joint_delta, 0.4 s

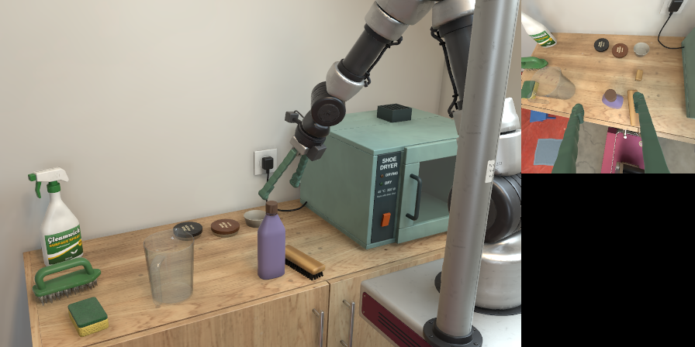R joints -10 15 13 131 -43 5 -137, 499 181 257, 46 19 -87, 35 -94 -2, 96. Torso joints 299. Camera -530 727 719, 85 -41 -34, -43 -90 0

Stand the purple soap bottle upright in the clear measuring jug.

R419526406495471470531472
